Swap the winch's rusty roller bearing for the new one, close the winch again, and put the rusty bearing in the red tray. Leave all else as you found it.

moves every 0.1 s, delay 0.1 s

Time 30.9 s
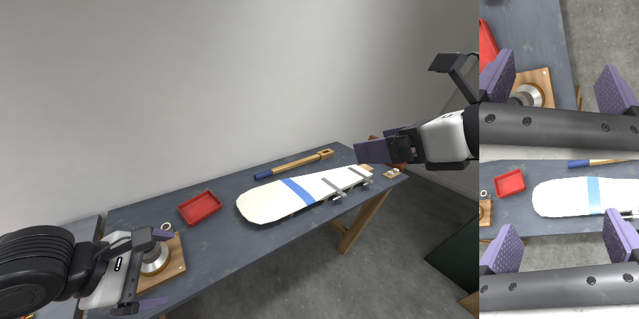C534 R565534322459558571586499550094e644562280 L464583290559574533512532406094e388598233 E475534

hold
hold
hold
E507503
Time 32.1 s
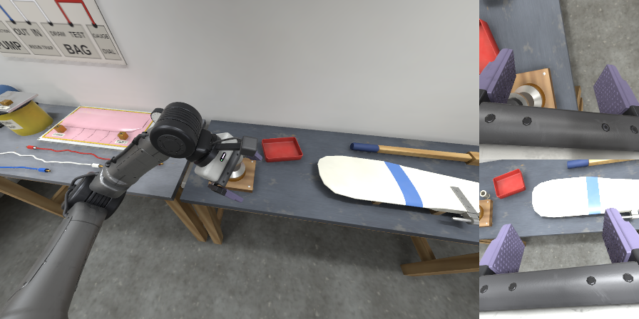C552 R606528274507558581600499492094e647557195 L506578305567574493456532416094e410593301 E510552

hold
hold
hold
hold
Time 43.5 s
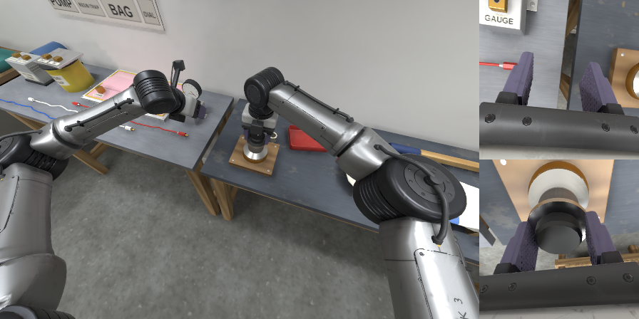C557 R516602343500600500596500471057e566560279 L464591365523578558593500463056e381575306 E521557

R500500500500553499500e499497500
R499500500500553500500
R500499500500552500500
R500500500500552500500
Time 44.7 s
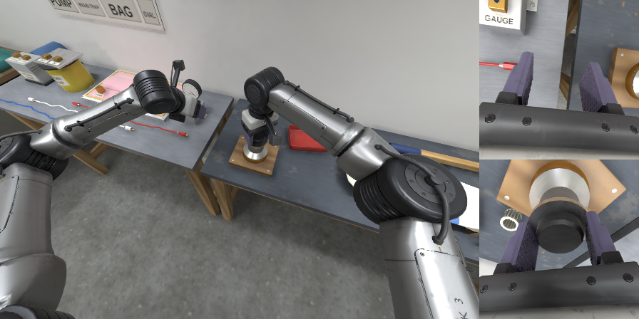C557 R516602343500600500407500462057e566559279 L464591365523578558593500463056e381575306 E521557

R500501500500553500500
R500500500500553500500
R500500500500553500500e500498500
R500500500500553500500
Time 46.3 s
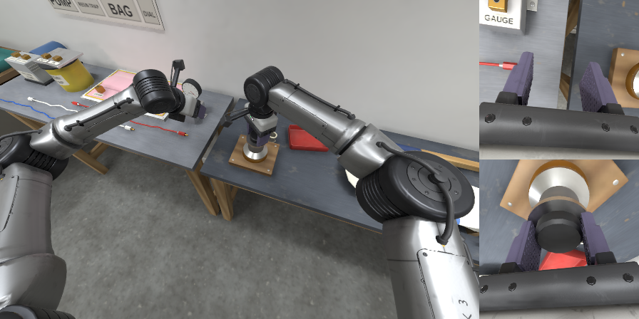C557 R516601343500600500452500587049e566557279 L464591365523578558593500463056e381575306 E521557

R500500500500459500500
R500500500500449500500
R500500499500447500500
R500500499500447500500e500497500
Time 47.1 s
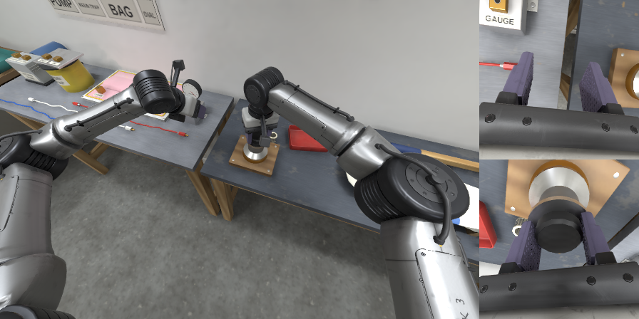C557 R516601343500600500405500468049e566559279 L463591365523578558593500463056e381575306 E521557

R501500499499447500500e499499500
R501500499500447500500 Le500497500
R501500499500447500500
R501500500499448500500
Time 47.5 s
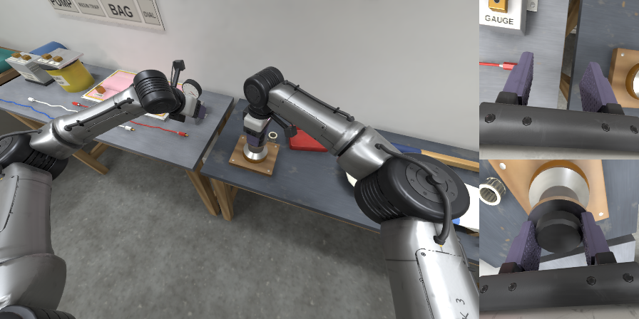C557 R515602343500600500456500410049e566559279 L464591365523578558593500463056e381576306 E521557

R501500500500448500500
R502500500500448500500
R502500500500447500500e501498500
R502500500500447500500
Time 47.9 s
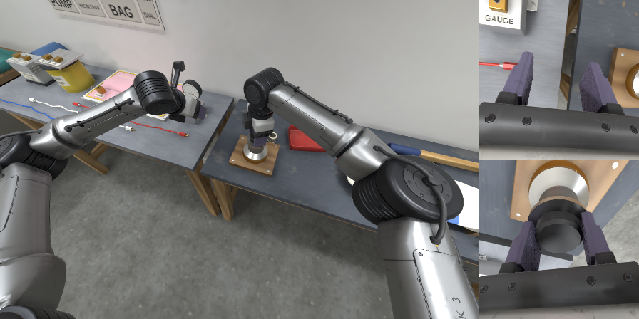C557 R515602343500600500522500403049e566560279 L463592365523578558593500463056e381575306 E521557

R501500500500448500500
R501500500500448500500
R501500501500447500500e499498500
R501500501500447500500
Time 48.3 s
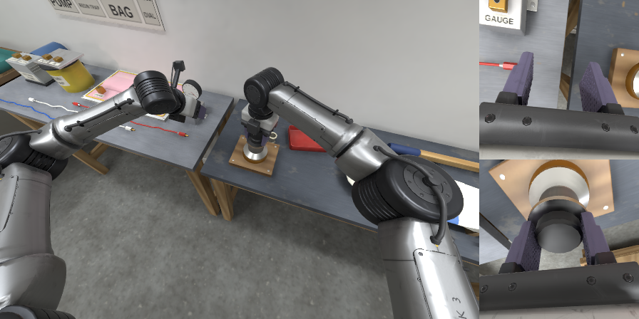C557 R516602343500600500590500456049e566560279 L463592365523578558593500463056e381575306 E521557

R501500501500447500500
R501500501500447500500
R501500501500451500510
R501500501500469500508
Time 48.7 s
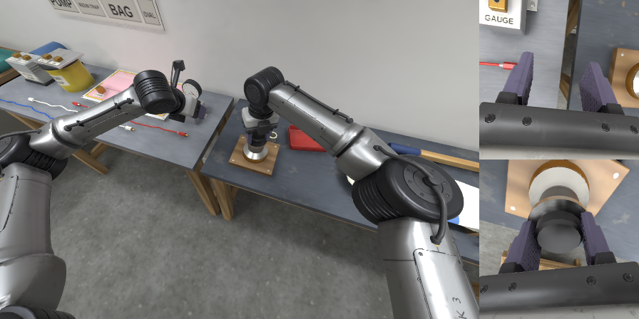C557 R516601343500600500595500532049e566560279 L463591365523578558593500463056e381575306 E521557

R500500501500489500500
hold
hold
hold
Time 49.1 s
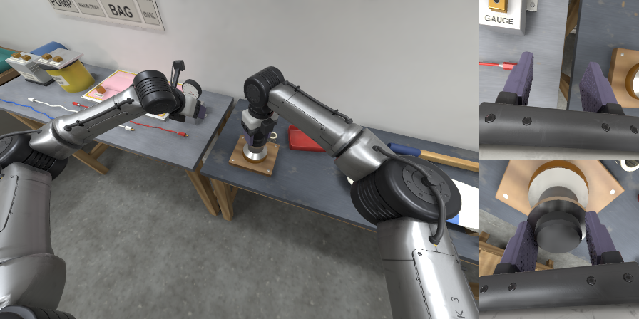C557 R516601343500600500587500549057e566561279 L464591365523578558593500463056e381575306 E521557

hold
hold
hold
R500500500500522500500e500495500
R500500500500544500500
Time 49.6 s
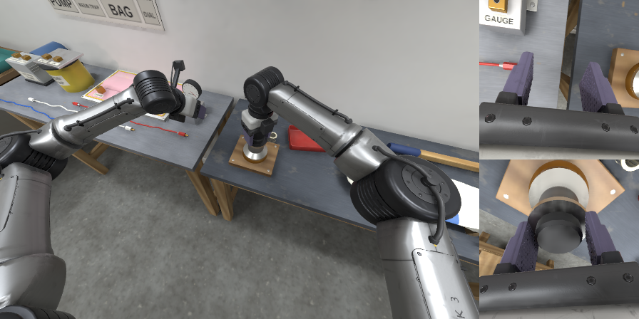C557 R516601343500600500588500548057e566561279 L464591365523578558593500463056e381575306 E521557

R501500500500552500500
R500500500500552500500
R500500500500552499500e499497500
R500500500500553499500
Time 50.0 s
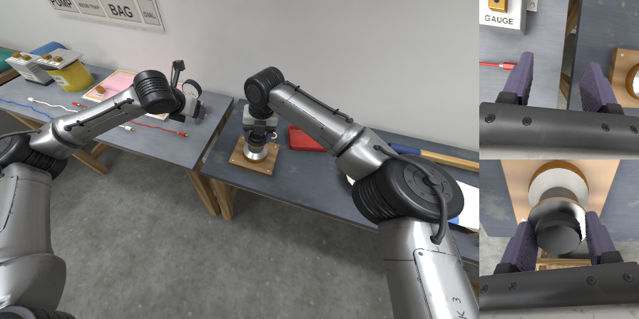C557 R516601343500600500598500480057e566560279 L464591365523578558593500463056e381575306 E521557

R500499500500553500500
R500500500500553500500
R500500500500553500500e500497500
R500500500500552500500
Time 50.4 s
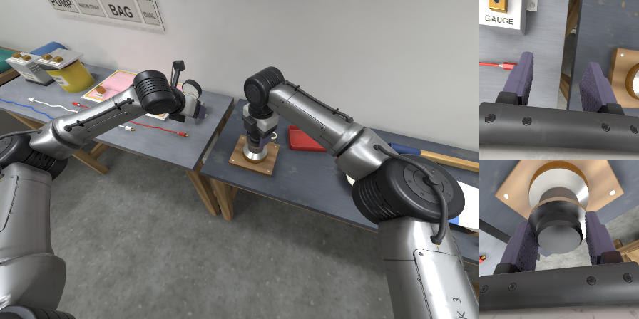C557 R516601343500600500563500422057e566560279 L464592365523578558593500463056e381575306 E521557

R500499500500552500500
R500500500500553500500
R500500499500553499500
R500500500500552499500e500498499
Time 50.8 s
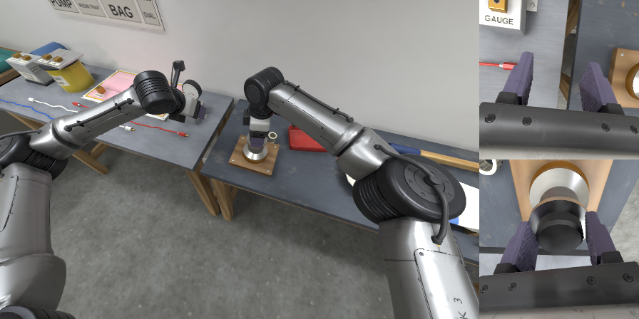C557 R516601343500600500480500402057e566560279 L464592365523578558593500463056e381575306 E521557

R500500500500552500500
R500500500500553500500
R500500500500553500500e501499499
R500500500500552500500
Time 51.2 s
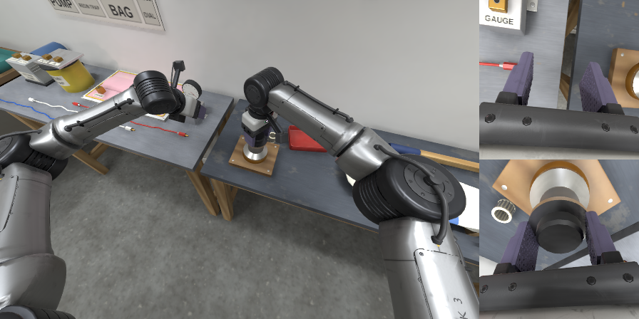C557 R516602343500600500422500437057e566560279 L464592365523578558593500463056e381575306 E521557

R500500500500552500500
R500501500500553500500e500498500
R500500500500553500500
R500499500500552500500
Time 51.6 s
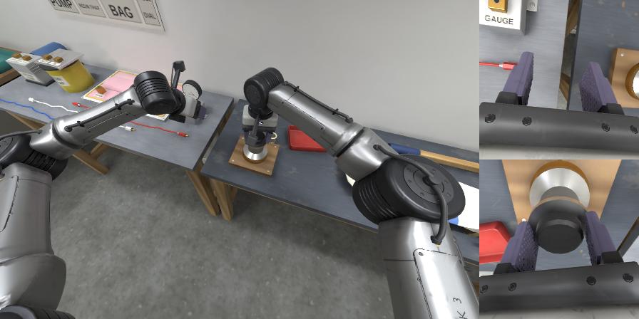C557 R516602343500600500402500520057e566559279 L464592365523578558593500463056e380575306 E521557

R500500500500553500500e500498500
R500500500500549500500
R500500500500531500500
hold
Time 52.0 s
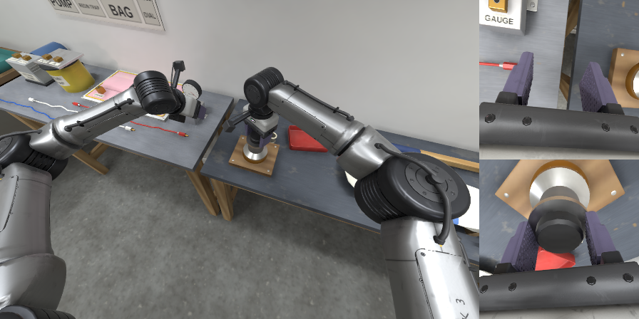C557 R516602343500600500443500582057e566558279 L464592365523578558593500463056e381575306 E521557

R500500500500502500500
R500500500500500500460
R500500500500500500460
R500500500500500500460
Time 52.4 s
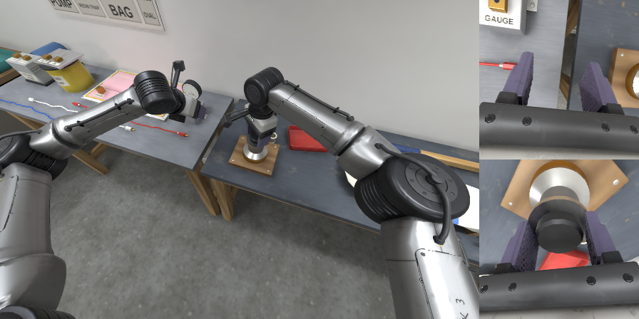C557 R516602343500600499452500588057e566559279 L464592365523578558593500463056e381575306 E521557

R500500500500499500460
R500500500500499500490
R500500500500500500490
R500500500500497500490
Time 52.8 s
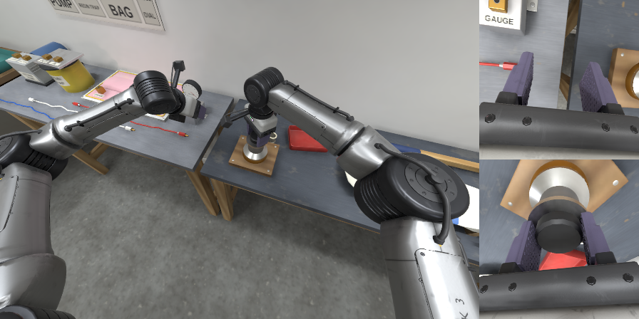C557 R516602343500600499452500587049e566559279 L464592365523578558593500463056e381575306 E521557

R500500500500478500500
R500500500500458500500
R500500500500449500500e501500499
R500500500500448500500
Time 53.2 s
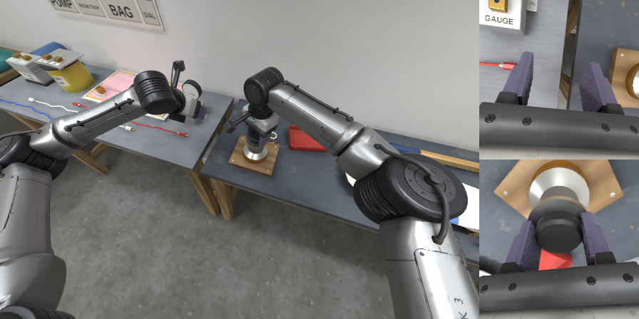C557 R516602343500600500434500575049e566559279 L464592365523578558593500463056e381575306 E521557

R500500500500448500500
R501500499500447500500e501499500
R501500499500447500500
R501500499500447500500
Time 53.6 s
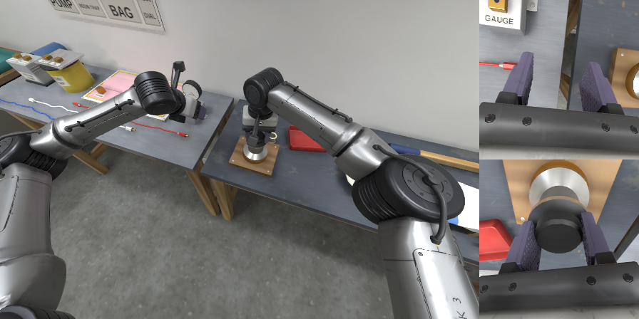C557 R516602343500600500400500497049e566559279 L463592365523578558593500463056e381575306 E521557

R501500499500447500500
R501500500500448500500e500498500
R501500500499448500500
R501500500499447500500
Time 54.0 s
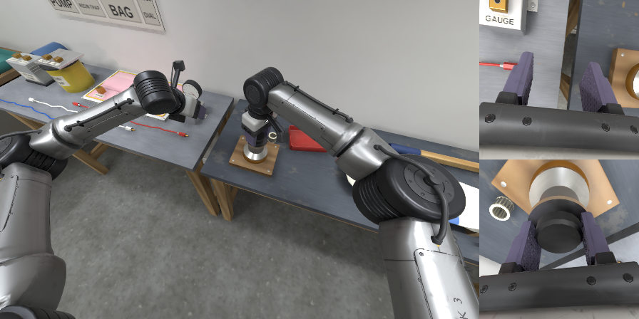C557 R516601343500600500425500434049e566559279 L463592365523578558593500463056e381575306 E521557

R501500500499447500500
R501500500499448500500e501500499
R501500500499448500500
R501500500499447500500
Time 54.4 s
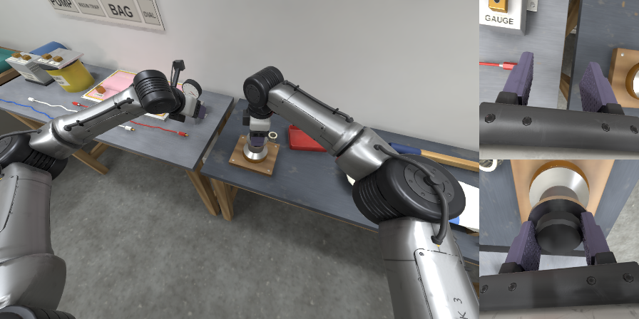C557 R515601343500600500503500400049e566560279 L464592365523578558593500463056e381575306 E521557

R501500500499447500500e499499500
R501500500499447500500
R501500500500447500500
R501500500500448500500
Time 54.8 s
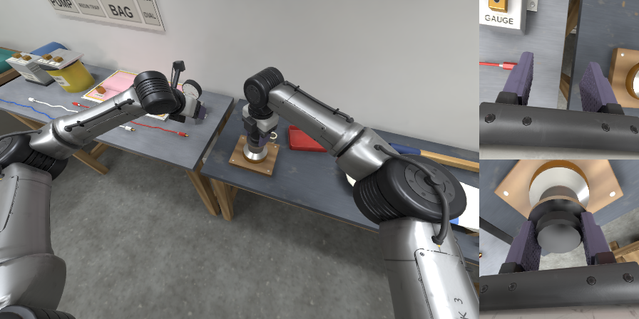C557 R515601343500600500573500432049e566560279 L463592365523578558593500463056e381575306 E521557

R501500500500448499500e499497500
R501500500500447500500
R501500500500447500500
R501500501500451499510
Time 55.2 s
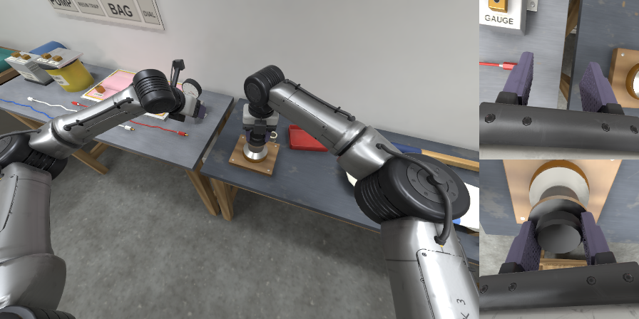C557 R516600343500600500600500503049e566559279 L464591365523578558593500463056e381575306 E521557

R501500501500469500508
R501500500500489500500
hold
hold
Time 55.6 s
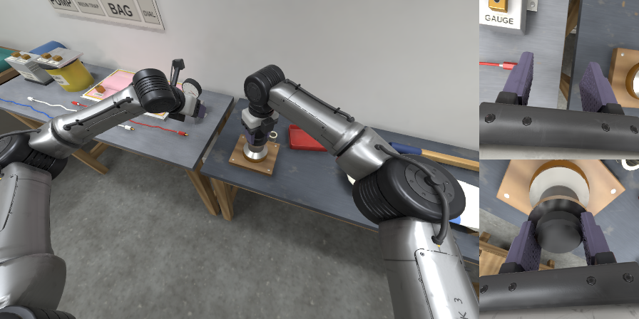C557 R516600343500600500588500548049e566560279 L464591365523578558593500463056e381575306 E521557

R499500500500500500500
R499500500
hold
hold
